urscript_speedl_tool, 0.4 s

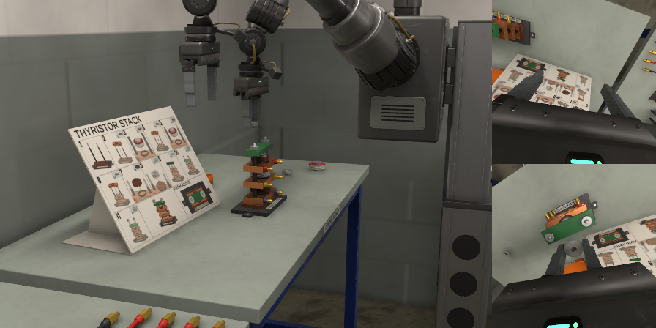R 14 256 1649, 0 100 0, -51 0 -86, 32. L -96 159 1365, 0 100 0, -32 0 -95, 110. Base. Camera 487, 0 22 98, 100 0 0

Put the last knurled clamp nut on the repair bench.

speedl(in_tool([-0.091, -0.089, 0.001, 0.00, 0.01, 1.59]), a=5) # right
rq_move(199) # right
speedl(in_tool([0.000, 0.000, 0.000, 0.00, 0.00, 0.00]), a=5) # left
rq_move(0) # left
set_base([0.000, 0.000, 0.000])
